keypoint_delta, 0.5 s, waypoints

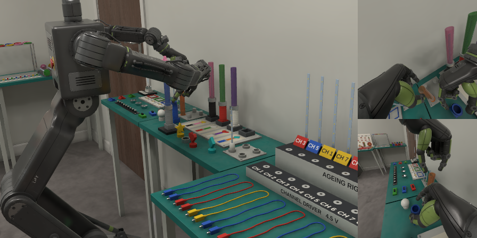R -47 488 1827, -60 80 4, 7 0 100, 25, tips 15 19 124, 15 75 125, 6 44 74, -10 40 66, -21 39 60. L -13 408 1920, 9 98 -19, -91 0 -42, 21, tips 15 -21 125, 16 -71 126, 6 -43 75, -10 -40 66, -21 -39 60. Base. Camera 1352, -2 31 95, 100 6 0

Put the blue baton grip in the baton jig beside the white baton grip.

R500529499501500506500500497t500501500i500498500m500500500r500500500l500500500 L500500500t500500500i500500500m500500500r500500500l500500500 B500500500
